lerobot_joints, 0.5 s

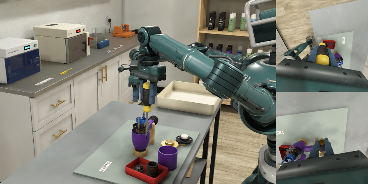R joints 99 19 -102 53 -79 88 30, 612 -172 1030, 1 0 -100, 3 -100 1, 19. L joints 141 52 -119 95 -60 101 100, 428 298 1215, 0 1 -100, 88 -47 0, 29. Torso joints 428. Base. Camera 149 1352 1622, 27 -90 -33, -96 -29 2
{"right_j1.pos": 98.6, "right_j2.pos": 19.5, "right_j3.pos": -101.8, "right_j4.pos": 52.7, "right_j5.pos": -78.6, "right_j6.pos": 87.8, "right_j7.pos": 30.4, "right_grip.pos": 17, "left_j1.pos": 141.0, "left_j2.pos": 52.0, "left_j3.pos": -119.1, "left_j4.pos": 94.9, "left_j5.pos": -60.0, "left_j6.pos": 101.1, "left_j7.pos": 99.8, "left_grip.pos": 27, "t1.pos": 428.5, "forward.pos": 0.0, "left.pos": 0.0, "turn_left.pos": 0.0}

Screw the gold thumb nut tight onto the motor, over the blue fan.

{"right_j1.pos": 101.3, "right_j2.pos": 17.5, "right_j3.pos": -97.4, "right_j4.pos": 56.1, "right_j5.pos": -78.9, "right_j6.pos": 92.6, "right_j7.pos": -13.9, "right_grip.pos": 0, "left_j1.pos": 141.0, "left_j2.pos": 52.0, "left_j3.pos": -119.0, "left_j4.pos": 94.9, "left_j5.pos": -60.0, "left_j6.pos": 101.1, "left_j7.pos": 99.8, "left_grip.pos": 1, "t1.pos": 428.5, "forward.pos": 0.0, "left.pos": 0.1, "turn_left.pos": 0.0}
